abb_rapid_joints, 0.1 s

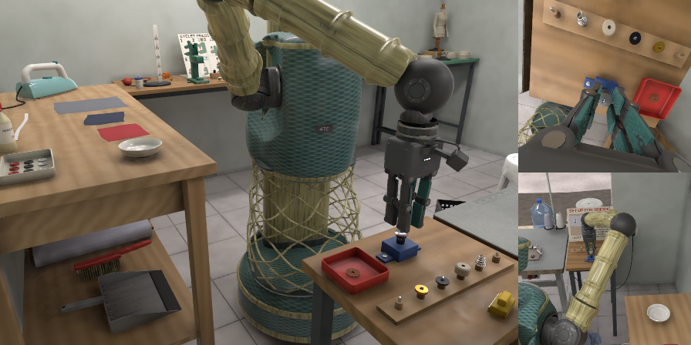R joints 131 16 43 91 -47 -64 28, 790 -35 81, 1 0 -100, 34 -94 0, 20. Torso joints 405. Base. Camera 1363 -382 420, -92 13 -38, 15 99 -1
MoveAbsJ [130.6,16.1,43.0,91.1,-46.7,-63.5,27.6], vmax, fine, tool0;
g_MoveTo 20.2;
Set_torso [404.8];
Set_base [0.0,0.0,0.0];

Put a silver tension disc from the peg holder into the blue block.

MoveAbsJ [129.6,16.3,43.1,91.5,-47.7,-62.9,28.2], vmax, fine, tool0;
g_MoveTo 10.4;
Set_base [-0.1,0.0,0.0];
